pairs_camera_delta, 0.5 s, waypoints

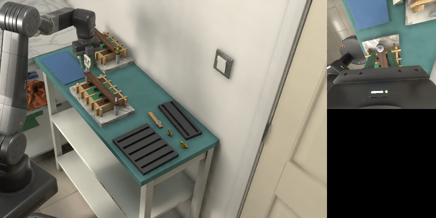R -331 -192 1843, -7 75 66, 86 -29 41, 34. Base. Camera 1234, 7 -74 -66

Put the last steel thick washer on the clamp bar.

position x=+159 y=+99 z=-60 rotation rx=+0.0 ry=-0.5 rz=-0.2 | base forward=+0 left=+0 turn_left=+0.0
